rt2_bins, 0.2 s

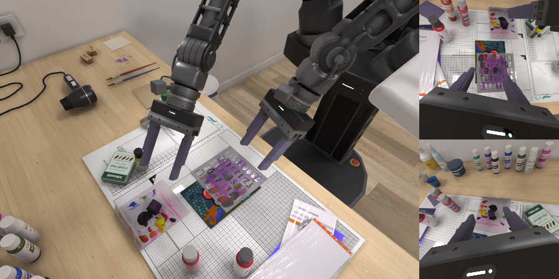R 793 -49 129, 65 27 -71, 38 -93 -1, 70. L 596 61 132, 49 -12 -87, -24 -97 0, 70. Camera 916 279 613, -42 -50 -76, -77 64 0

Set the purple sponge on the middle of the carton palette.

1 128 128 128 128 128 128 92 128 128 128 128 128 128 93
